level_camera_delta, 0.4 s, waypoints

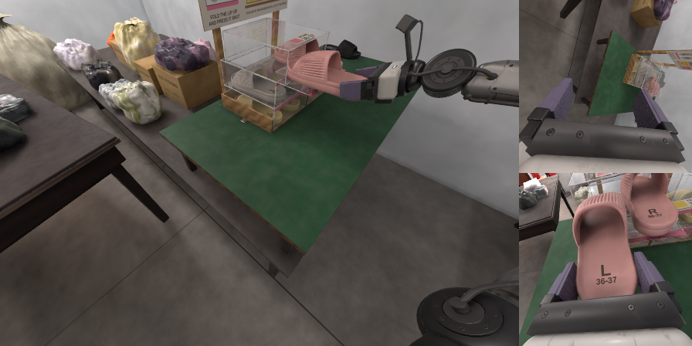R 241 226 471, -71 38 60, 65 0 76, 82. L -339 8 105, -6 76 64, 45 -56 70, 94. Base. Head -36 52. Camera 452, 0 79 62, 100 0 0

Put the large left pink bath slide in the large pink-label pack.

R433511558501500500490 L500500500 B500500500 E500501
